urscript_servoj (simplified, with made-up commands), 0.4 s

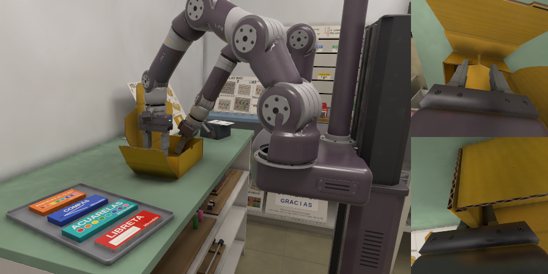R joints 7 -1 76 75 55 4 -61, 482 -226 822, 46 0 -89, -1 100 0, 19. L joints -24 32 20 86 0 42 -66, 461 10 882, 1 -1 -100, 100 1 1, 48. Torso joints 652. Base. Camera 33 815 1161, 30 -92 -24, -95 -32 2
right: servoj([0.1167, -0.0124, 1.3314, 1.3124, 0.9520, 0.0666, -1.0647])
right: rq_move(204)
left: servoj([-0.4170, 0.5546, 0.3492, 1.4955, 0.0078, 0.7335, -1.1464])
left: rq_move(124)
set_torso([0.652])
set_base([0.000, 0.000, 0.0000])

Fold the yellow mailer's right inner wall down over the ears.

right: servoj([0.1217, 0.0036, 1.3136, 1.3222, 0.9268, 0.0645, -1.0431])
left: servoj([-0.4217, 0.5585, 0.3450, 1.4879, 0.0071, 0.7419, -1.1427])
left: rq_move(121)
set_torso([0.650])
set_base([0.000, 0.000, 0.0006])
